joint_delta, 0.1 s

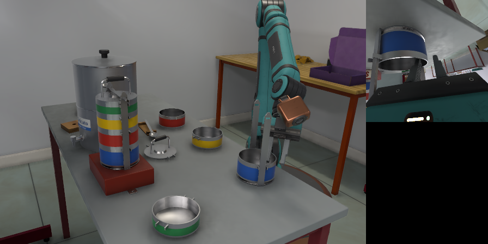R joints -44 -23 141 -31 23 41, 424 294 67, 61 32 -73, -46 89 0, 30. Camera 1166 758 481, -61 -72 -34, -77 64 2

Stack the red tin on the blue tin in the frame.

R492476483532540468500
